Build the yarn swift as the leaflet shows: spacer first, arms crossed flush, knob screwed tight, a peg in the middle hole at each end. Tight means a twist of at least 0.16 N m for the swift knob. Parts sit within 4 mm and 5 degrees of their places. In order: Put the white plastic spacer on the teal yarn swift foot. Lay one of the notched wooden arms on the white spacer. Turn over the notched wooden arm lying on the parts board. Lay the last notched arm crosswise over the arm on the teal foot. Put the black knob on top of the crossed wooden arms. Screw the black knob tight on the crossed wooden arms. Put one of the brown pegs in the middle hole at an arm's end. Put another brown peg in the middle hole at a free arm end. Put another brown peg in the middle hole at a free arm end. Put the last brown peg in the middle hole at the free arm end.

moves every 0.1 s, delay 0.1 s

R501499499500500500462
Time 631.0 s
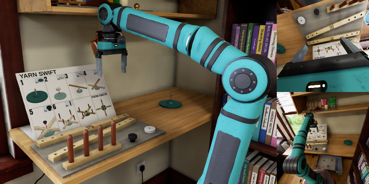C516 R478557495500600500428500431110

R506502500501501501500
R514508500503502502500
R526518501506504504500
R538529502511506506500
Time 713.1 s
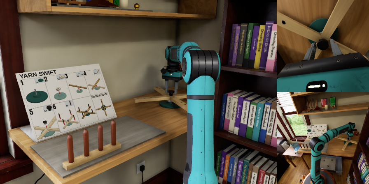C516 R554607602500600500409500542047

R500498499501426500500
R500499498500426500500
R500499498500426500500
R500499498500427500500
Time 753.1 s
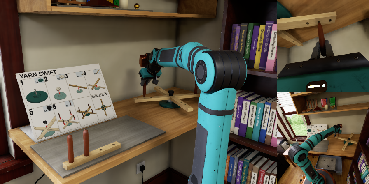C516 R512591591469574560412501453017

R500505499
R500505499
R500506499
R500505499
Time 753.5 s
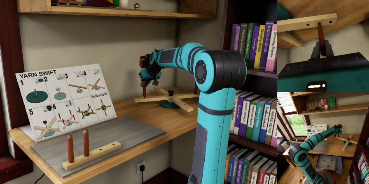C516 R513593591469574559412500453017

R500506499
R500505498
R500506498
R500504498
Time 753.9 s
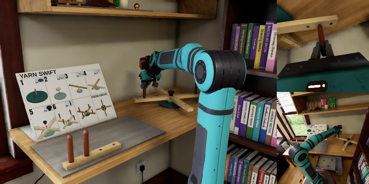C516 R513595591469574559412500453017

hold
R500500499
hold
hold
hold
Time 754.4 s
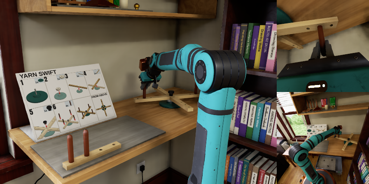C516 R513597591469574559412500453017

hold
R501498499
hold
hold
R500498498
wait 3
R500499499500500500525
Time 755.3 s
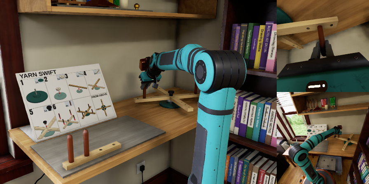C516 R513597591469574559412500453017

hold
hold
hold
hold
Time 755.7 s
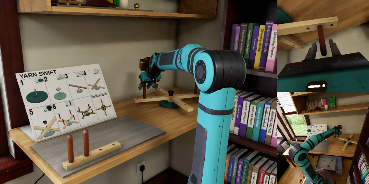C516 R513597591469574559412500453042

hold
R504492492
R507485484
R508476468
R504472453500499500500
R495475439500497500500
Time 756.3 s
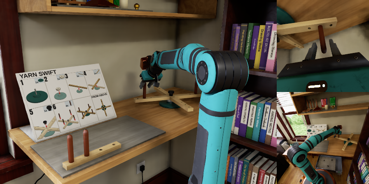C516 R514594587469574559412500453042

R485480428500495500500
R478486422501493500500
R474489418500492500500
R473492417500492501500
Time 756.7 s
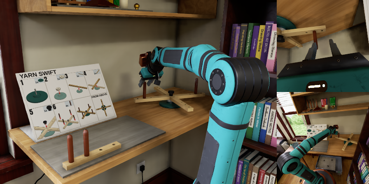C516 R511587567467574558414501450042

R472493417500491501500
R472495417500490501500
R472495416500489501500
R472497416500489501500
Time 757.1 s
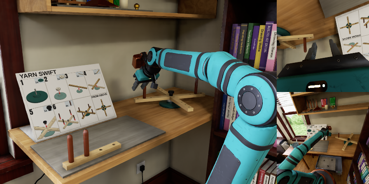C516 R503585541461574556418501442042

R472498416500488501500
R473499418500488501500
R474499421500488501500
R476500426500489501500
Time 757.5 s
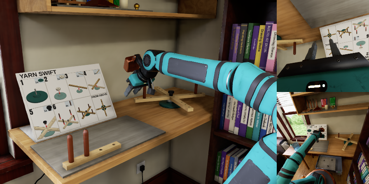C516 R495584514455573551426501433042

R477501431500490500500
R478502436500490500500
R479503440499491501500
R480503443499492501500
